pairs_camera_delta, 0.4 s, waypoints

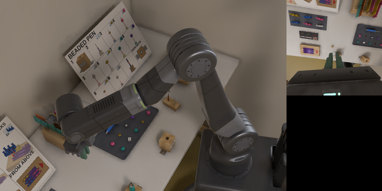R -188 185 1211, 7 65 76, 30 -74 60, 10. Base. Camera 2069, -6 -65 -76

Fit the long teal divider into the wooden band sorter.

position x=-85 y=-49 z=+115 rotation rx=+0.5 ry=+3.7 rz=+4.7 grip=+1 | base forward=+0 left=+0 turn_left=+0.0
